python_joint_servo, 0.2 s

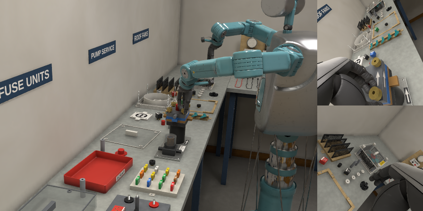R joints 111 62 -99 123 70 -115 129, 427 -360 270, 0 0 -100, 26 -97 0, 96, tips 15 -12 123, 24 105 124, 6 106 125. L joints 114 67 -121 113 106 -39 -25, 451 246 181, 0 0 -100, -50 87 0, 28, tips 15 -25 124, 24 -69 125, 6 -67 125. Torso joints 326. Base. Camera 167 1733 699, 25 -92 -32, -96 -27 4
right.servo_j([1.942, 1.075, -1.732, 2.141, 1.228, -2.006, 2.253])
right.gripper.move(0.096)
right.move_thumb(0.015, -0.012, 0.123)
right.move_index(0.024, 0.105, 0.124)
right.move_middle(0.006, 0.106, 0.125)
left.servo_j([1.991, 1.164, -2.112, 1.966, 1.850, -0.683, -0.438])
left.gripper.move(0.028)
left.move_thumb(0.015, -0.025, 0.124)
left.move_index(0.024, -0.069, 0.125)
left.move_middle(0.006, -0.067, 0.125)
torso.move(0.326)
base.move(0.000, 0.000, 0.000)

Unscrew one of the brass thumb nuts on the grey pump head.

right.servo_j([1.941, 1.075, -1.732, 2.139, 1.227, -2.005, 2.252])
left.servo_j([1.868, 1.086, -1.975, 1.787, 2.155, -0.898, -1.011])
left.gripper.move(0.030)
left.move_index(0.024, -0.068, 0.125)
left.move_middle(0.007, -0.069, 0.125)
